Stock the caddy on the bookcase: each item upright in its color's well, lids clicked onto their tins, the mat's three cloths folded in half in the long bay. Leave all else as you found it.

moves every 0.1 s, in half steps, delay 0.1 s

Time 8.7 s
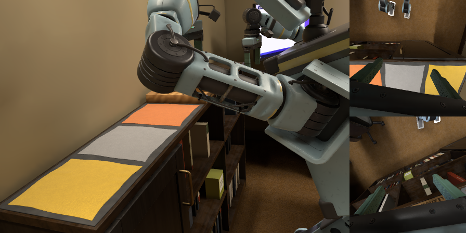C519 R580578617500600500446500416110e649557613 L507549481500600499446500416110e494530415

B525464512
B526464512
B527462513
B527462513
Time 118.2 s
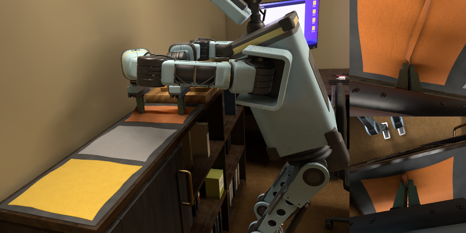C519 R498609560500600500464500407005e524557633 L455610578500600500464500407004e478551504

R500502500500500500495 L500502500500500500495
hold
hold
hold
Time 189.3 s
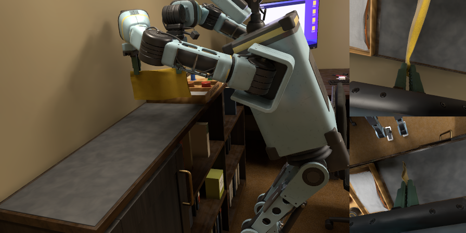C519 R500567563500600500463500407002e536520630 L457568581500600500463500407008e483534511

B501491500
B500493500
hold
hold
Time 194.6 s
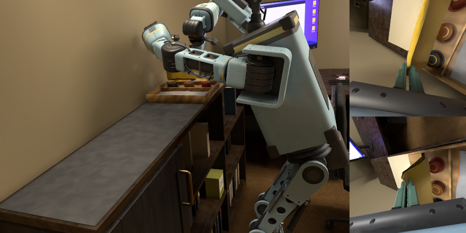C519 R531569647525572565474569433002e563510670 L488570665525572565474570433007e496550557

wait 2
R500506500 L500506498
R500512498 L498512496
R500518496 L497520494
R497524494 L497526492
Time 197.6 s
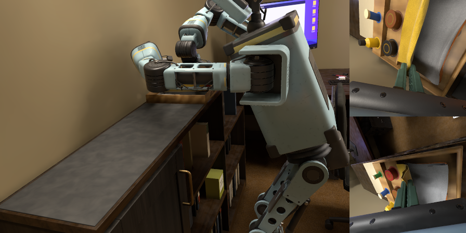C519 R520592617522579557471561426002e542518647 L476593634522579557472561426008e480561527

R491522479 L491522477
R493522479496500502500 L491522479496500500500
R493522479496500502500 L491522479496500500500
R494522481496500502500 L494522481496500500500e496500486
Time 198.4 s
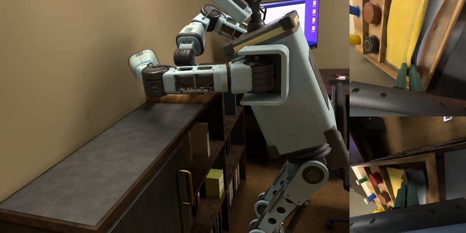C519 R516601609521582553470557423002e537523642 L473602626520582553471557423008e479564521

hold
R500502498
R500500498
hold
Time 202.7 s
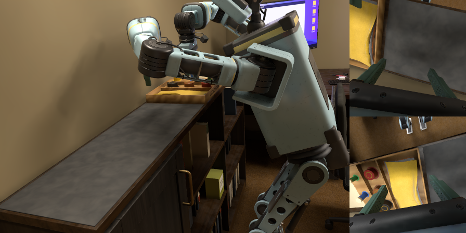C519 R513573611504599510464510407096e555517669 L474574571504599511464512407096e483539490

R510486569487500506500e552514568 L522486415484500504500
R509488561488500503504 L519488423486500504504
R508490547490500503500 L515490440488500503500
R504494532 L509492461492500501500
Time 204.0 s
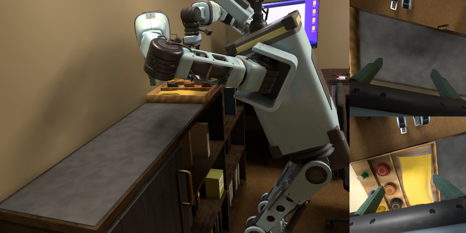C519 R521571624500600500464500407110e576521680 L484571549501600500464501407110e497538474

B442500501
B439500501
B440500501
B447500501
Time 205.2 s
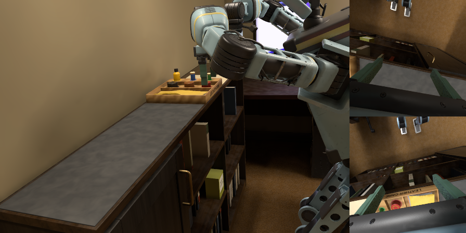C519 R562571607500600500465500406110e613521665 L525571533501600500465501406110e535538459

hold
hold
hold
hold
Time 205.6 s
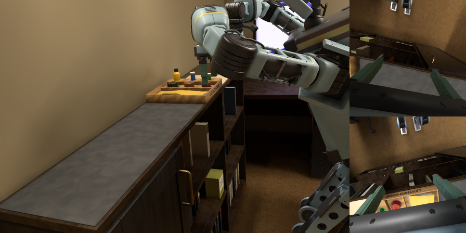C519 R562570607500600500465500406110e613521665 L525571533501600500465501406110e535538459

hold
hold
hold
hold
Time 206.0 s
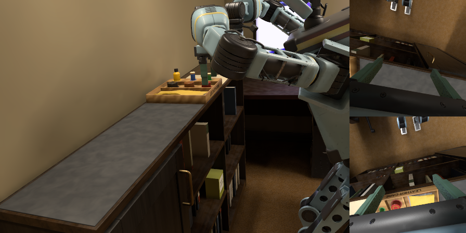C519 R562570607500600500465500406110e613521665 L526571532501600500465501406110e535538459

hold
hold
hold
hold
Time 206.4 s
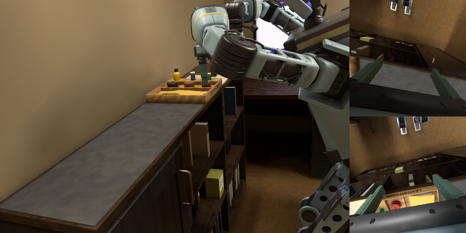C519 R562570607500600500465500406110e613521665 L526571532501600500465501406110e535538459

hold
hold
hold
hold
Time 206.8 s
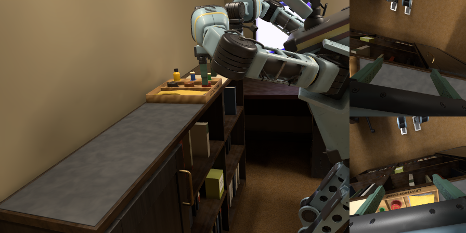C519 R562570607500600500465500406110e613521665 L526571532501600500465501406110e535538459

done
